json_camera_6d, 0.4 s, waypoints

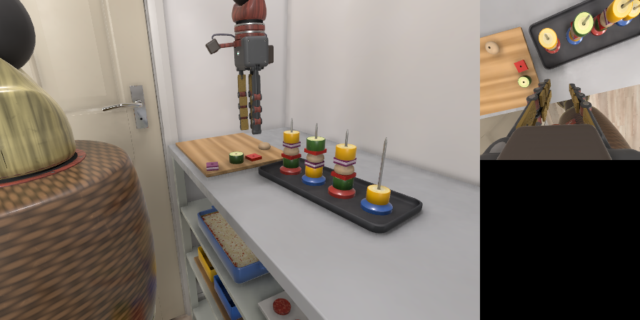R 29 -86 628, 5 94 33, 26 31 -92, 41. Camera 279, -3 -94 -33
{"arm": {"position": [0.029, -0.086, 0.628], "rotation": [0.965, -0.129, 0.228, 0.258, 0.309, -0.916], "gripper": 0.041}}

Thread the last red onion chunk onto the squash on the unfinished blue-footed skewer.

{"arm": {"position": [-0.076, -0.029, 0.725], "rotation": [0.991, -0.078, 0.107, 0.126, 0.329, -0.936], "gripper": 0.041}}
